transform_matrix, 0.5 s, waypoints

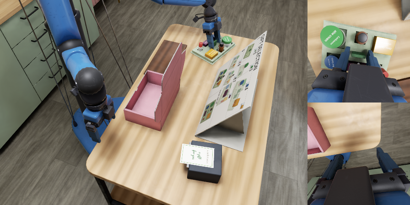R 342 -450 166, 0 0 -100, 0 -100 0, 94. L 571 300 41, 32 -14 -94, -39 -92 0, 47. Base. Camera 694 -829 880, -25 58 -77, 93 37 -2
right matrix: 1.000 0.000 0.001 0.342 0.000 -1.000 -0.002 -0.450 0.001 0.002 -1.000 0.166; gripper: 0.094
left matrix: 0.865 -0.388 0.317 0.571 -0.364 -0.922 -0.135 0.300 0.345 0.002 -0.939 0.041; gripper: 0.047
base: 0.000 0.000 0.000

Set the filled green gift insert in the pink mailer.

right matrix: 1.000 0.000 0.001 0.342 0.000 -1.000 -0.001 -0.450 0.001 0.001 -1.000 0.166
left matrix: 0.866 -0.388 0.316 0.571 -0.365 -0.922 -0.131 0.300 0.342 -0.002 -0.940 0.037; gripper: 0.007
